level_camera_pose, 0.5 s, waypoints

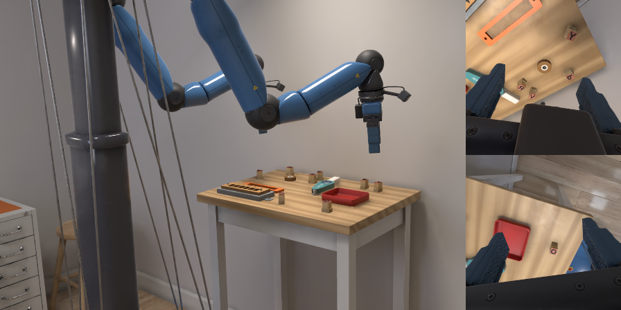R 385 270 1484, 8 100 5, -27 7 -96, 94. L 92 270 1914, 11 99 5, -1 -5 100, 94. Base. Camera 475, -1 19 98, 100 4 0
R596567621508600505473507404094 L523568728511599505499495600094 B500500500

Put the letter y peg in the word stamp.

B543437527
